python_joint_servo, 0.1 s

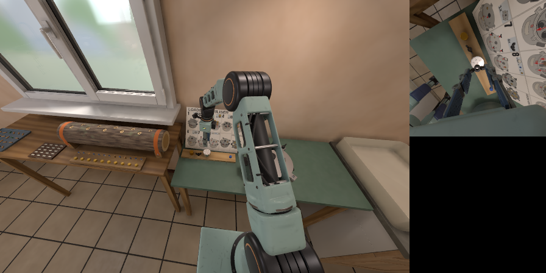R joints -15 50 7 80 -7 50 -55, 587 194 159, 1 0 -100, 98 -19 1, 40. Torso joints 439. Base. Camera 1 144 798, 70 7 -71, 11 -99 0
arm.servo_j([-0.256, 0.878, 0.124, 1.398, -0.126, 0.865, -0.961])
arm.gripper.move(0.040)
torso.move(0.439)
base.move(0.000, 0.000, 0.000)

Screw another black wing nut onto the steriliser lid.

arm.servo_j([-0.154, 0.825, 0.142, 1.453, -0.134, 0.875, -1.083])
arm.gripper.move(0.030)
